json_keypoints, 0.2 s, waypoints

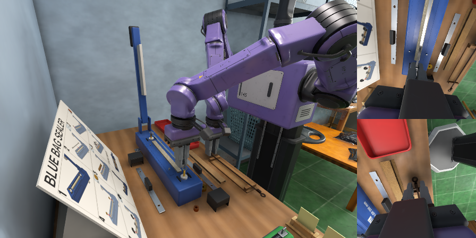R 343 -1 830, 0 0 -100, -100 0 0, 20. L 547 98 905, 0 0 -100, -100 0 0, 7. Base. Camera 788 493 1231, -46 -81 -37, -87 49 3
{"right": {"points": [343.3, -0.8, 950.1, 362.9, -0.6, 830.1, 323.1, -0.7, 830.2]}, "left": {"points": [546.8, 98.2, 1025.4, 533.4, 97.6, 905.4, 560.1, 97.7, 905.4]}, "base": [0.0, 0.0, 0.000]}

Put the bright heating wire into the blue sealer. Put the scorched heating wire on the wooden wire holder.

{"left": {"points": [547.7, 98.9, 1020.3, 537.7, 98.2, 900.3, 557.7, 98.3, 900.3]}}
